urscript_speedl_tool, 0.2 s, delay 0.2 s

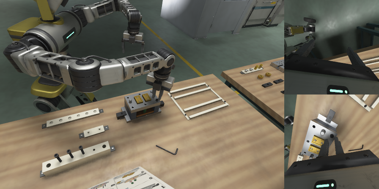R 109 497 497, 0 100 0, 91 0 -42, 19. L -23 470 856, 0 100 0, 99 0 -15, 106. Base. Camera 627, 5 70 71, 100 -8 0

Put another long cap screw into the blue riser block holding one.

speedl(in_tool([-0.185, -0.150, -0.020, 0.01, 0.00, -1.66]), a=5) # right
rq_move(196) # right
speedl(in_tool([0.000, 0.000, 0.000, 0.00, 0.00, 0.00]), a=5) # left
rq_move(9) # left
set_base([0.000, 0.000, 0.00])
